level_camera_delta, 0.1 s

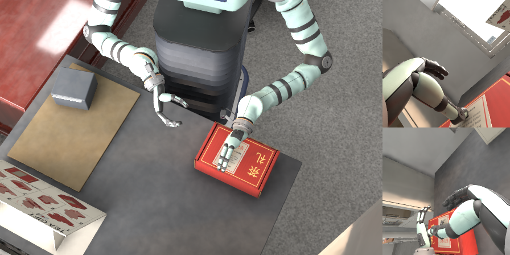R -32 1416 695, 89 -5 -45, -37 52 -77, 44, tips 13 11 104, 17 68 106, 4 68 105. L 97 1501 566, -31 62 -73, 24 79 57, 72, tips 15 6 101, 18 -78 105, 4 -79 105. Base. Camera 2420, 0 91 42, 100 0 0

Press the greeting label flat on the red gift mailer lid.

R500501498500500500501t500500500i500500500m500500500 L499509497500500500504t500504499i500500500m500500500 B500500500
